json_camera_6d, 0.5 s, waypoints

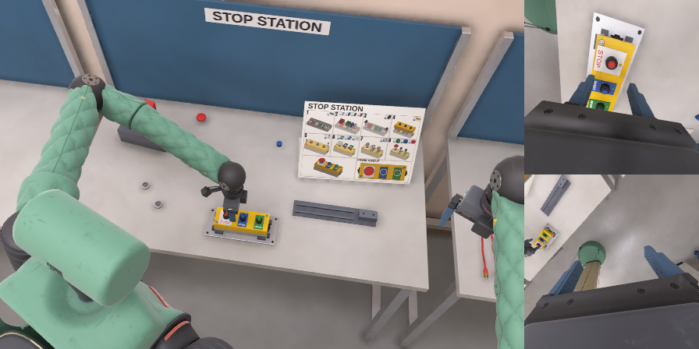R 426 125 972, -2 54 84, 80 51 -31, 110. L -94 119 1611, -1 54 84, 12 -83 54, 59. Base. Camera 1525, 2 -54 -84
{"right": {"position": [0.426, 0.125, 0.972], "rotation": [0.594, -0.669, 0.447, 0.804, 0.506, -0.312], "gripper": 0.110}, "left": {"position": [-0.094, 0.119, 1.611], "rotation": [-0.992, -0.109, 0.061, 0.125, -0.832, 0.540], "gripper": 0.059}, "base": [0.000, 0.000, 0.000]}

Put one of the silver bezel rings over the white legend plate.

{"right": {"position": [0.427, 0.125, 0.972], "rotation": [0.594, -0.669, 0.447, 0.804, 0.506, -0.312], "gripper": 0.110}, "left": {"position": [-0.283, 0.089, 1.658], "rotation": [-0.996, -0.083, 0.038, 0.090, -0.837, 0.540], "gripper": 0.046}, "base": [0.000, 0.000, 0.000]}
